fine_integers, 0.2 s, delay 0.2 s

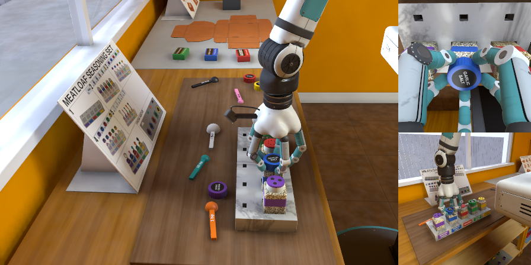R 456 185 118, 0 0 -100, -82 -57 0, 46, tips 0 -32 146, 29 -10 146, 18 25 146, -18 25 146, -30 -10 146. Base. Camera 539 927 660, 10 -84 -53, -100 -9 -4
45551,18505,11792,27839,-14510,-3,4631,0,-3166,14601,2938,-954,14621,1832,2455,14620,-1823,2529,14633,-2998,-976,14561,0,0,0

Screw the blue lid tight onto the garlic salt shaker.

45530,18541,11784,28605,-12907,-13,5578,0,-3553,14603,3436,-1111,14617,2087,2882,14625,-2143,2944,14637,-3395,-1108,14659,-13,5,-4
